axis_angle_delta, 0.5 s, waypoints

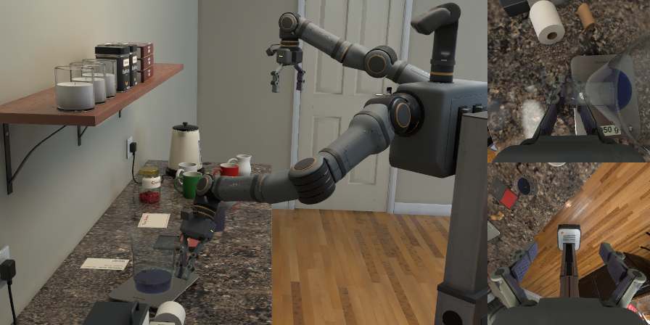R 605 21 475, 0 0 -100, 0 -100 0, 106. L 343 659 87, -19 54 -82, 91 41 6, 8. Camera -820 1540 735, 71 -66 -24, -68 -74 3

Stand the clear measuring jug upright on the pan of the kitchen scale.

right position: 0.2 0.1 0.0; rotation: -0.56 0.82 -0.09 0.1
left position: 0.1 0.1 -0.4; rotation: -0.66 0.73 -0.17 0.2; gripper: 3.9
